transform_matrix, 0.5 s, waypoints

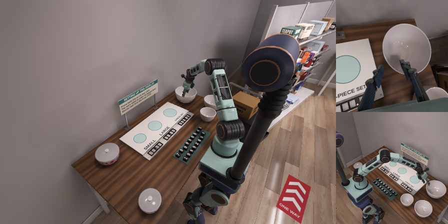R 562 -457 162, 30 -29 -91, -3 -96 29, 54. Base. Camera -58 672 944, 46 -63 -62, -81 -59 1
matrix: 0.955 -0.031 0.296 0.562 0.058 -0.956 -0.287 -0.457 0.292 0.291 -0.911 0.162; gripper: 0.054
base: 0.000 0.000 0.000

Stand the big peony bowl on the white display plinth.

matrix: 0.955 0.268 0.129 0.573 0.292 -0.925 -0.243 -0.449 0.054 0.269 -0.962 0.162; gripper: 0.024
